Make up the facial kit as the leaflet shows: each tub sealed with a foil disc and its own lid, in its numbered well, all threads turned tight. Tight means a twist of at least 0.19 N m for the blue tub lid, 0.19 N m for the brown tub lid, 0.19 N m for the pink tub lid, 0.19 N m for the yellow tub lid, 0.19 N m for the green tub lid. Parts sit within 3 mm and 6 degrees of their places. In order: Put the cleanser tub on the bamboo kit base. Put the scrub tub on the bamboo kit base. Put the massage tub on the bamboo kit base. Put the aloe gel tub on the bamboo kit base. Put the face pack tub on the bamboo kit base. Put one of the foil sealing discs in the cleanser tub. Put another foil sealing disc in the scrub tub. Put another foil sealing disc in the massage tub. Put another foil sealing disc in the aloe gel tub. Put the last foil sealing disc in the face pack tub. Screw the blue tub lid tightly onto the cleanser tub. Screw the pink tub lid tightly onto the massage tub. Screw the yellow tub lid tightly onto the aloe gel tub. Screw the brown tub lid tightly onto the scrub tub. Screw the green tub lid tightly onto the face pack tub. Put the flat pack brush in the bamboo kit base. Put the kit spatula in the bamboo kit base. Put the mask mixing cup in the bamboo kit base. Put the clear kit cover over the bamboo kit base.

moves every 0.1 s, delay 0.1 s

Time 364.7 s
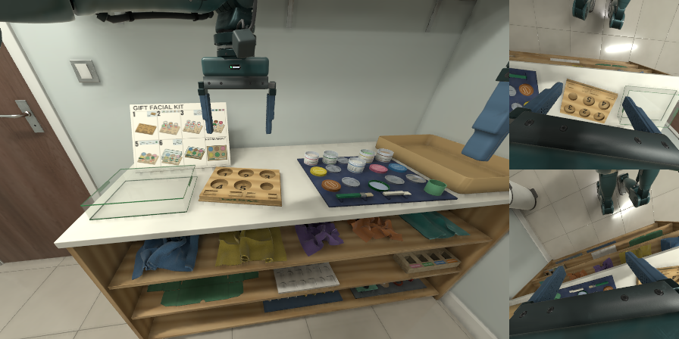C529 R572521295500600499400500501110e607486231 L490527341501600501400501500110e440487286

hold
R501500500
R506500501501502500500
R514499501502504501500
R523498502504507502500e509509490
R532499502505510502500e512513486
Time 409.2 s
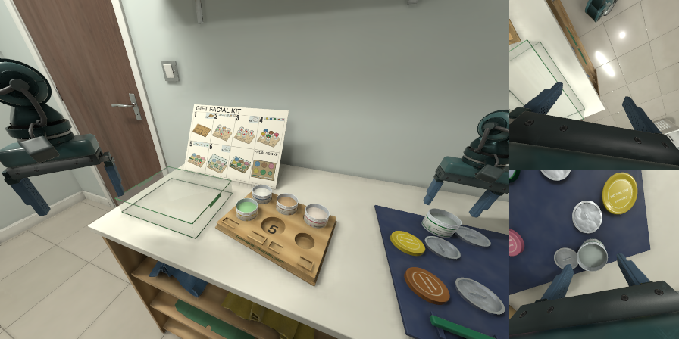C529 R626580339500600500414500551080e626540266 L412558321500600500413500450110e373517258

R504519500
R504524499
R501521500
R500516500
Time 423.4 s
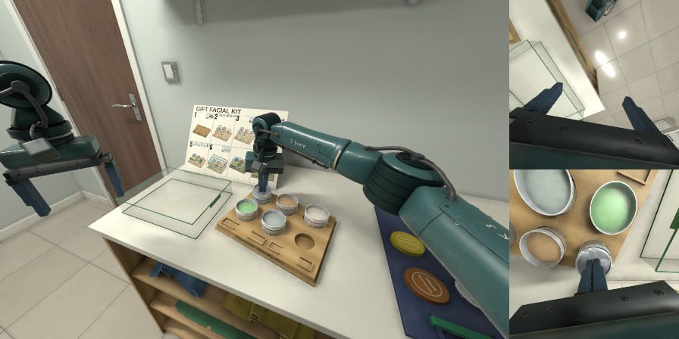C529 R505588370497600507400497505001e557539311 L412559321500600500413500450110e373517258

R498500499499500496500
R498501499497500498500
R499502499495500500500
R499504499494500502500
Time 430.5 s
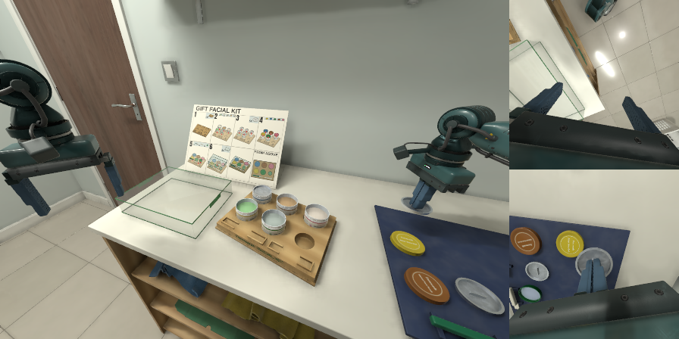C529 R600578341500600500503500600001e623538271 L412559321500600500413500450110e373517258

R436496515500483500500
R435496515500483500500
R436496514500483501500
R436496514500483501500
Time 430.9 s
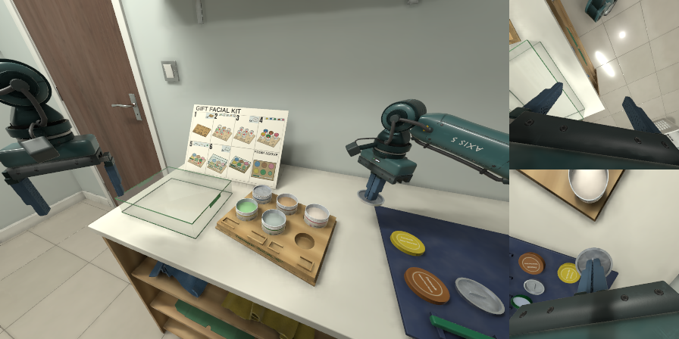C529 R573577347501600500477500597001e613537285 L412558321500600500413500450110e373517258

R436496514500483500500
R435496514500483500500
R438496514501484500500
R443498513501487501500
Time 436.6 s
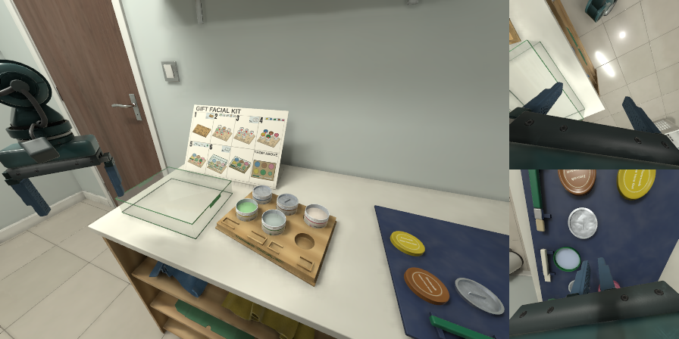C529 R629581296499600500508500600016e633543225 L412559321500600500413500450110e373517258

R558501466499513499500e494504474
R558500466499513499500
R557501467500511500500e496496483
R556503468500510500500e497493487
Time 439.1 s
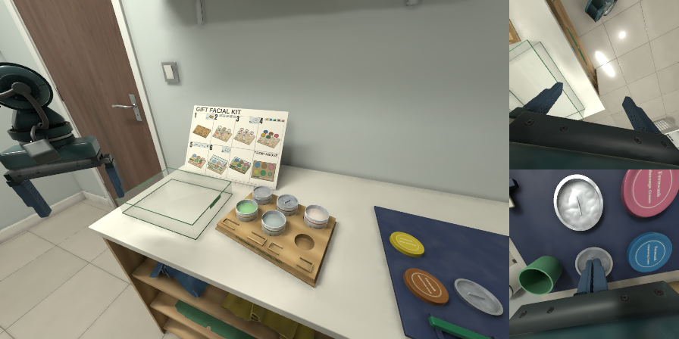C529 R672599269500600500538500592002e629544208 L412559321500600500413500450110e373517258

hold
R500488500e501504501
R498475501
R489464506500497500500
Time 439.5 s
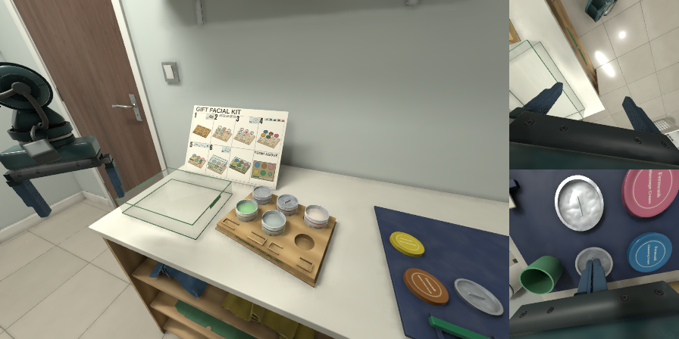C529 R672597269500600500538500592001e629544208 L412559321500600500413500450110e373517258

R479461512500494500500
R464471521499490499500
R452483528499486499500
R445492532500483500500
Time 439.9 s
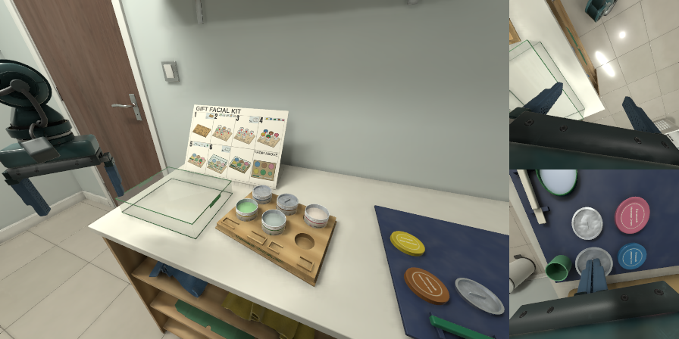C529 R664582274500600500531500595001e630543209 L412559322500600500413500450110e373517258

R443495533500482501500e506503517
R443497534500482501500e506503524
R442497535500482500500e506501529
R443497534500482500500
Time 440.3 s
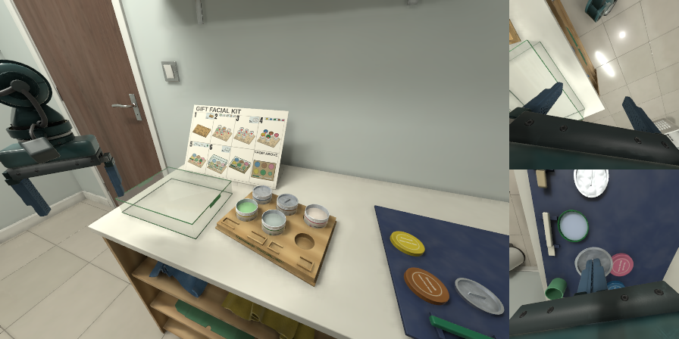C529 R640580288500600500506500600001e631543216 L412559321500600500413500450110e373517258

R442497534500482501500
R443497534500482501500
R443497533500483500500
R443497533500483500500
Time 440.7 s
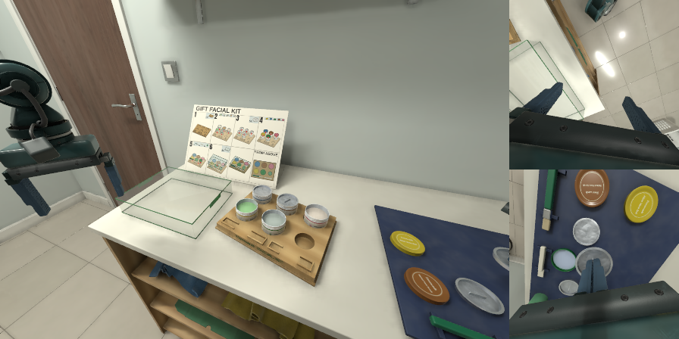C529 R617578302500600500480500598001e633543232 L412559321500600500413500450110e373517258

R443496534500482501500
R443496534500482501500e487496556
R444497533501482500500e483494555
R444496533501482500500
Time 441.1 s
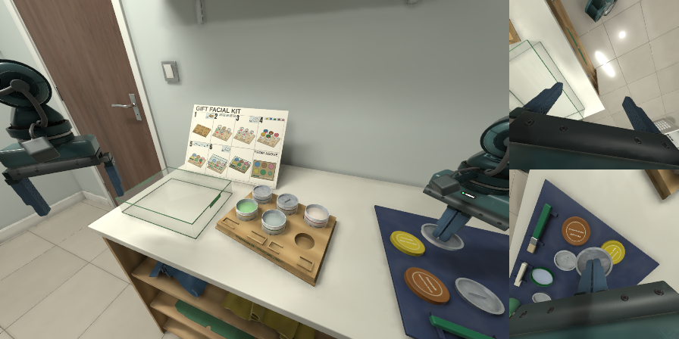C529 R593577316500600499456501590001e630542255 L412559321500600500413500450110e373517258

R443497534500482500500
R443496534500483500500
R443497533500483500500
R446497531501485501500e462490543
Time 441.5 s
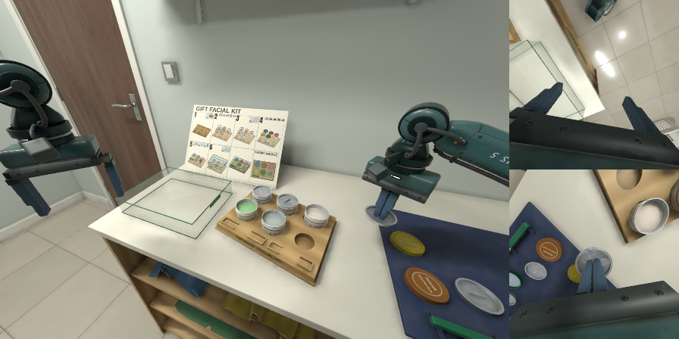C529 R569576330501600499435501576001e619540278 L412559321500600500413500450110e373517258

R450498529501487501500e463484535
R458502525501491500500e466487528
R467507520500495500500
R481511512
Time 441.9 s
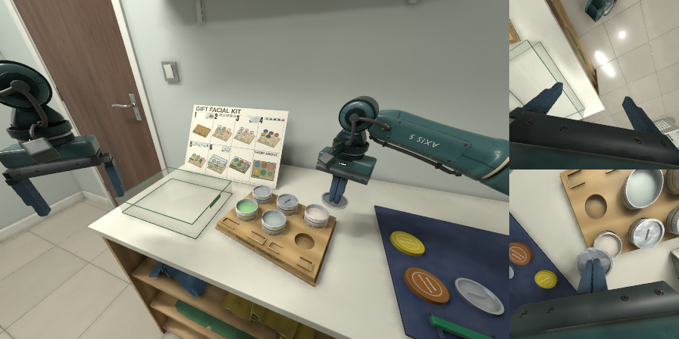C529 R548575342501600500422501562001e603536294 L412559321500600500413500450110e373517258

R493513505
R499509501
hold
hold
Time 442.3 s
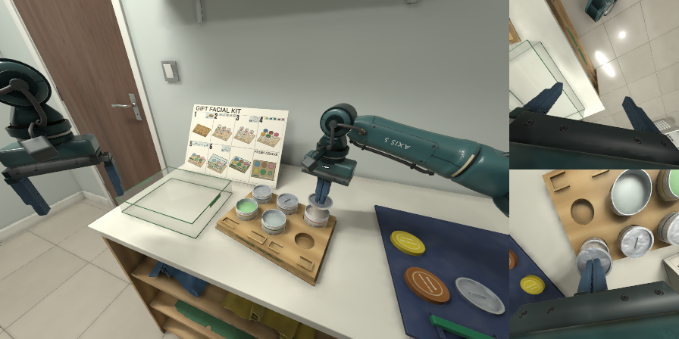C529 R543579345500600499421501561001e599537297 L412558321500600500413500450110e373517258

hold
R500508501503500501500
R500515502506500501500
R500517502506500501500
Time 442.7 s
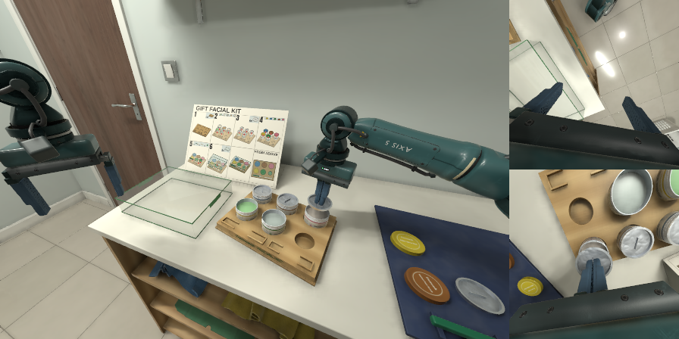C529 R543581345500600502421498561001e599537297 L412558321500600500413500450110e373517258

R499513502504500501500
R499510501502500500500
R500507500501500500500
R501503498
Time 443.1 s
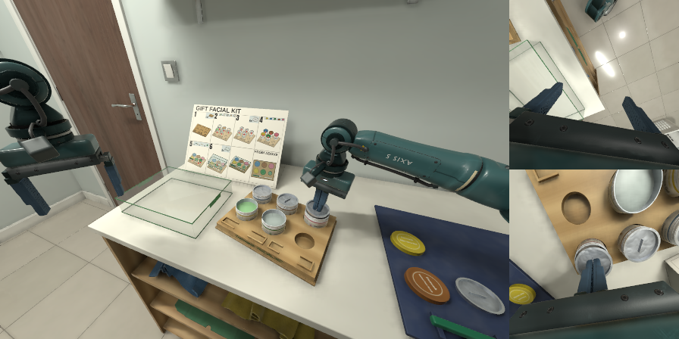C529 R543587346499600507421495561001e601540296 L412558321500600500413500450110e373517258

R501501496
R501501497499500497500
R500501499498500495500
R498501500498500496500
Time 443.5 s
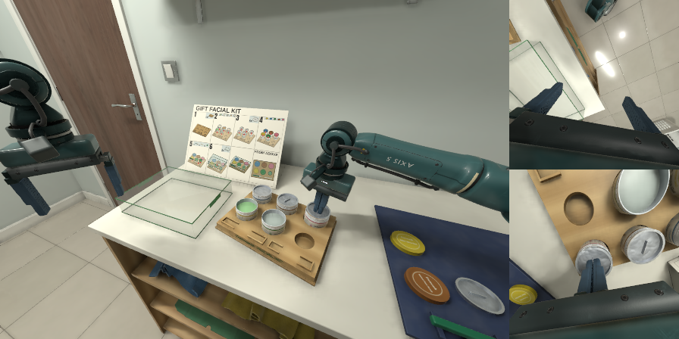C529 R543587345501600507421497561001e602541295 L412558321500600500413500450110e373517258

R498501500497500498500
R499502500496500502500
R500503500495500504500
R501504500
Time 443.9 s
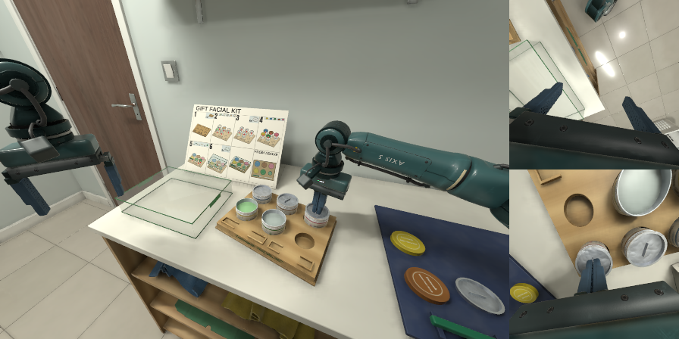C529 R543588345502600502421500561001e599540297 L412558321500600500413500450110e373517258

R501504500
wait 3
R500500500
hold
hold
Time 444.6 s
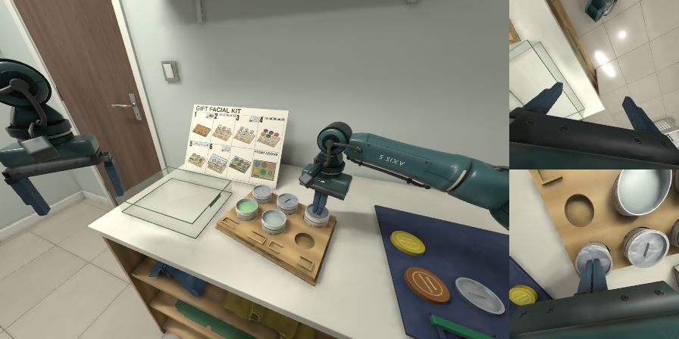C529 R543589345500600500421500561001e600541297 L412558321500600500413500450110e373517258

hold
R500500500500500500510
R500500500500500500509
hold
hold
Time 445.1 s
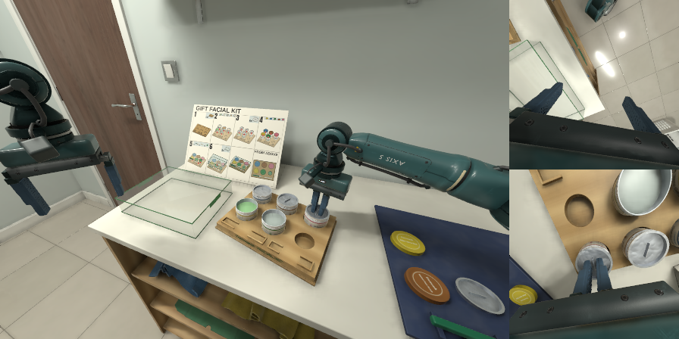C529 R543589345500600500421500561010e600541297 L412558321500600500413500450110e373517258

R501497500500500500506
R502488499
R508481494500503501500
R520480484500509501500
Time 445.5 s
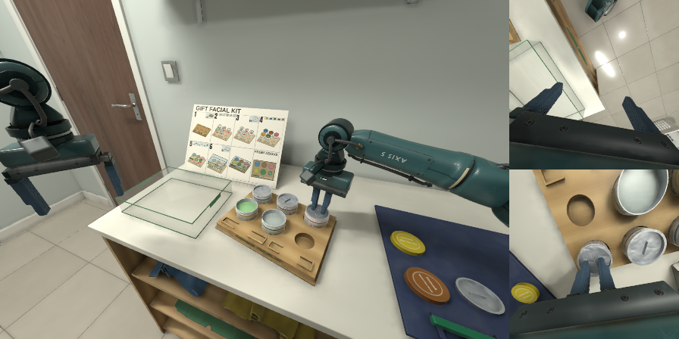C529 R543586344500600500421500561016e600540297 L412558321500600500413500450110e373517258

R534486475500517500500
R545493468500525500500
R550498464500530500500
R552500462499532500500
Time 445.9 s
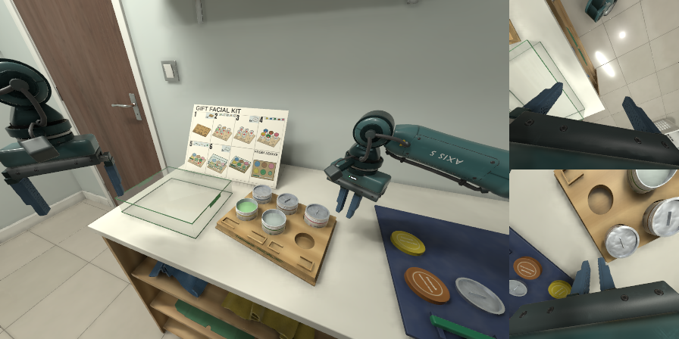C529 R558580333500600501441499581016e611539287 L412558321500600500413500450110e373517258

R552500461499532500500
R552500461499532500500
R552501462500532500500
R552501462500532500500
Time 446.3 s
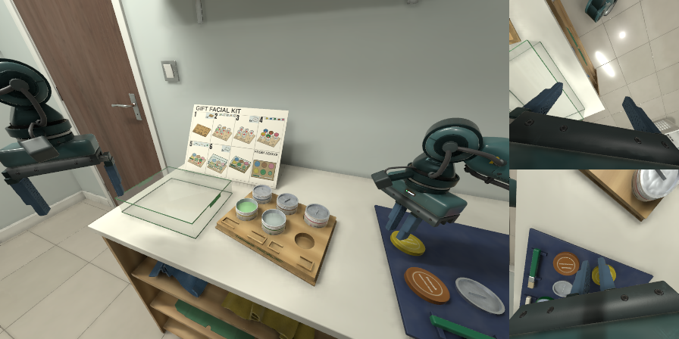C529 R580580317500600500483500599016e626541265 L412558321500600500413500450110e373517258

R551501462499531500500
R549502463499530500500
R544507468499526500500
R534515475500519500500
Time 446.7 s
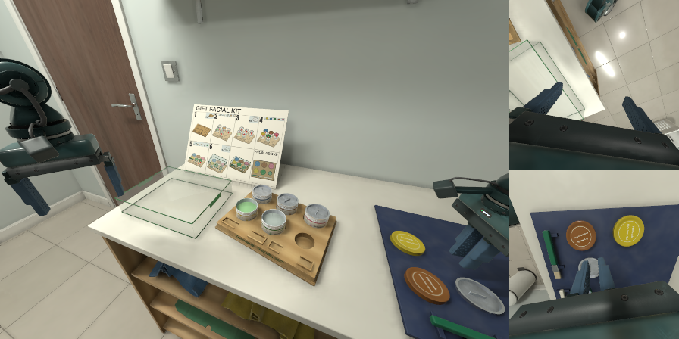C529 R601581302500600500527500596016e633542240 L412558321500600500413500450110e373517258

R522520484500511500500
R511519492500505500500
R504515498
hold
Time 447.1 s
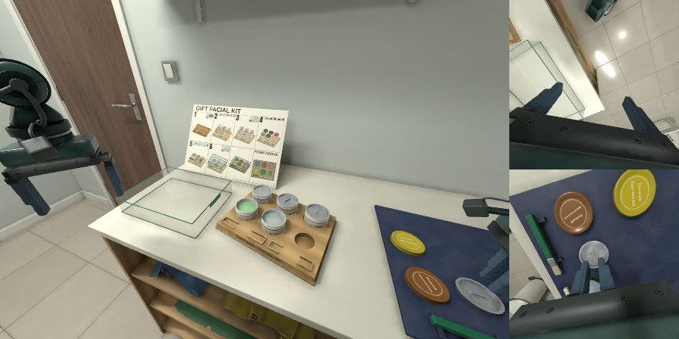C529 R609588296500600500541500591016e633543226 L412558321500600500413500450110e373517258

hold
hold
hold
R499507500500499500500
R499514501
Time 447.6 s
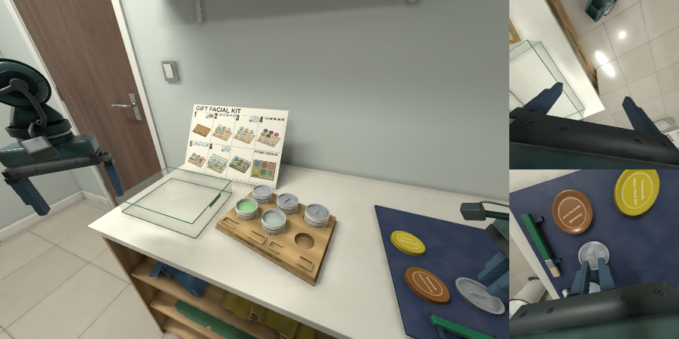C529 R609589296500600500541500591016e633543226 L412558321500600500413500450110e373517258

R499516500500498500500
R499514500
R500512500
R500510500e501503501
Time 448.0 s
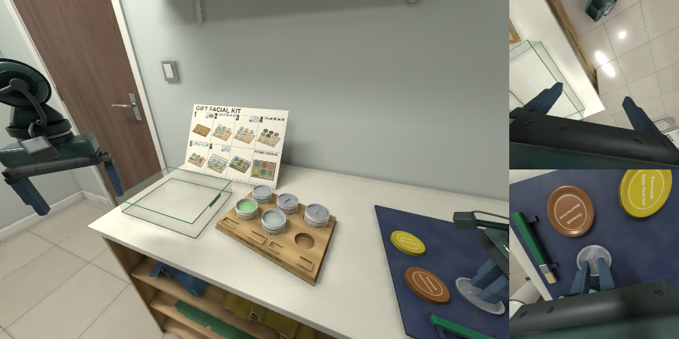C529 R608595296500600500539500592016e633543225 L412558321500600500413500450110e373517258

R500505500e501503501
Re501502501
hold
R500501500500500500484
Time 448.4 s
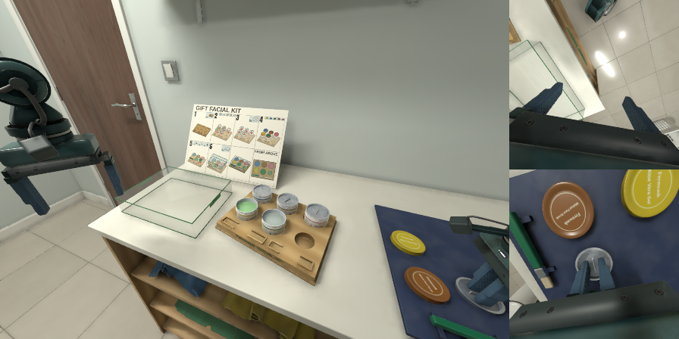C529 R608597296500600500539500592016e633544225 L412558322500600500413500450110e373517258

hold
R500500500
hold
hold
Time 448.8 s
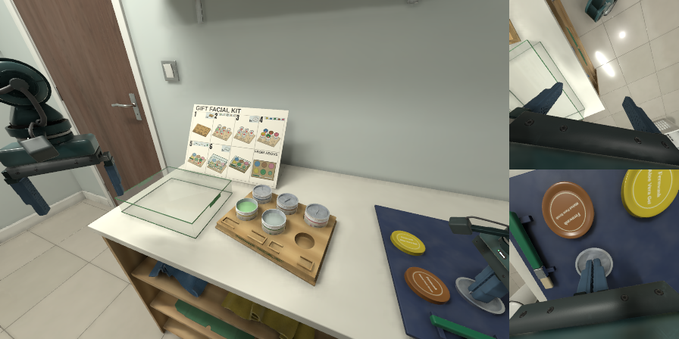C529 R608598296500600500539500592002e633544225 L412558321500600500413500450110e373517258

hold
R500487500
R497473501500499500500
R488462505500498500500
